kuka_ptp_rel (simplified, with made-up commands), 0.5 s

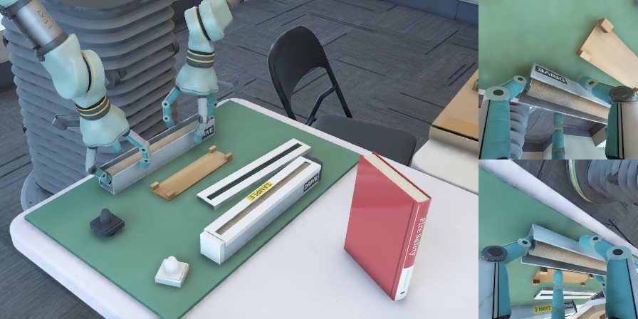R joints -56 136 7 104 -39 30 84, 437 -349 52, 3 31 -95, 9 95 31, 76, tips 0 -46 146, 40 23 147, -40 23 147. L joints 83 -3 -100 79 -116 80 24, 462 -148 44, -2 -20 -98, 82 -57 10, 76, tips 0 46 147, 40 -23 146, -40 -23 147. Torso joints 213. Camera 1152 -1029 727, -44 69 -57, 83 55 2

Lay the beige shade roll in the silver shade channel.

R: PTP_REL {A1 1.19, A2 -1.70, A3 -0.81, A4 -1.06, A5 -0.73, A6 2.31, A7 -2.22}
R: GRIP(74.7)
R: SET_thumb({thumb_x 0.0, thumb_y -2.0, thumb_z 0.3})
L: PTP_REL {A1 0.60, A2 2.37, A3 0.05, A4 2.62, A5 0.06, A6 0.08, A7 0.17}
L: GRIP(74.6)
L: SET_index({index_x 4.1, index_y -2.6, index_z 0.8})
